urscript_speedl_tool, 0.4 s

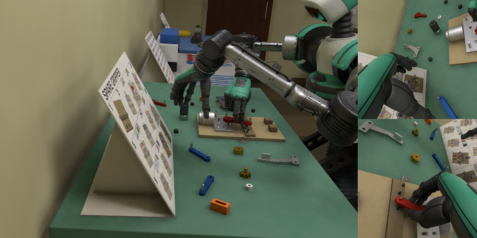R 225 398 1113, 1 100 -1, -38 0 -92, 9, tips 15 34 125, 24 58 126, 7 58 125, -10 42 56, -22 42 50. L 62 314 951, 0 100 1, 48 1 -88, 96, tips 15 12 123, 21 -106 124, 4 -106 125, -13 -107 122, -28 -104 102. Base. Camera 446, 2 35 94, 100 -5 0

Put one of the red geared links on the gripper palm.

speedl(in_tool([0.001, 0.001, 0.025, 0.00, 0.00, 0.00]), a=5) # right
rq_move(255) # right
set_thumb([0.000, 0.000, 0.000]) # right
set_index([0.000, 0.000, 0.000]) # right
set_middle([0.000, 0.000, 0.000]) # right
set_ring([0.000, 0.000, 0.000]) # right
set_little([0.000, 0.000, 0.000]) # right
speedl(in_tool([0.000, 0.000, 0.000, 0.00, 0.00, 0.00]), a=5) # left
rq_move(0) # left
set_thumb([0.000, 0.000, 0.000]) # left
set_index([0.000, 0.000, 0.000]) # left
set_middle([0.000, 0.000, 0.000]) # left
set_ring([0.000, 0.000, 0.000]) # left
set_little([0.000, 0.000, 0.000]) # left
set_base([0.000, 0.000, 0.000])
